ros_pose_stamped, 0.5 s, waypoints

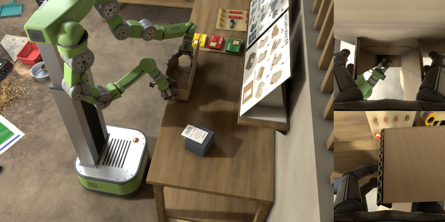R 450 76 830, 57 -1 -82, 2 100 0, 7, tips 18 -14 126, 18 10 125, -18 10 125, -18 -13 127. L 453 304 836, -2 -86 -51, 100 -2 0, 126, tips 18 91 136, 18 -90 136, -18 -91 136, -18 91 136. Base. Camera 740 -1252 2286, -16 63 -76, 98 21 -4
right_pose: {position: {x: 0.4500, y: 0.0764, z: 0.8296}, orientation: {x: 0.010, y: 0.954, z: -0.003, w: 0.300}}
right_gripper: {position: 0.0072}
right_thumb: {thumb_x: 0.0182, thumb_y: -0.0137, thumb_z: 0.1261}
right_index: {index_x: 0.0184, index_y: 0.0096, index_z: 0.1247}
right_middle: {middle_x: -0.0184, middle_y: 0.0097, middle_z: 0.1253}
right_ring: {ring_x: -0.0184, ring_y: -0.0127, ring_z: 0.1274}
left_pose: {position: {x: 0.4531, y: 0.3045, z: 0.8363}, orientation: {x: 0.622, y: 0.608, z: -0.353, w: 0.343}}
left_gripper: {position: 0.1261}
left_thumb: {thumb_x: 0.0184, thumb_y: 0.0907, thumb_z: 0.1358}
left_index: {index_x: 0.0184, index_y: -0.0902, index_z: 0.1361}
left_middle: {middle_x: -0.0184, middle_y: -0.0906, middle_z: 0.1362}
left_ring: {ring_x: -0.0184, ring_y: 0.0909, ring_z: 0.1360}
base: {forward: 0.0000, left: 0.0000, turn_left: 0.000}

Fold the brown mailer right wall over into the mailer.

right_pose: {position: {x: 0.4504, y: 0.0759, z: 0.8300}, orientation: {x: 0.011, y: 0.954, z: -0.004, w: 0.299}}
right_gripper: {position: 0.0000}
right_thumb: {thumb_x: 0.0182, thumb_y: -0.0119, thumb_z: 0.1250}
right_index: {index_x: 0.0184, index_y: 0.0073, index_z: 0.1238}
right_middle: {middle_x: -0.0184, middle_y: -0.0018, middle_z: 0.1190}
right_ring: {ring_x: -0.0184, ring_y: 0.0021, ring_z: 0.1178}
left_pose: {position: {x: 0.4532, y: 0.3043, z: 0.8362}, orientation: {x: 0.622, y: 0.609, z: -0.353, w: 0.343}}
left_thumb: {thumb_x: 0.0184, thumb_y: 0.0909, thumb_z: 0.1360}
left_middle: {middle_x: -0.0184, middle_y: -0.0888, middle_z: 0.1371}
left_ring: {ring_x: -0.0184, ring_y: 0.0905, ring_z: 0.1364}
base: {forward: 0.0001, left: 0.0001, turn_left: 0.000}
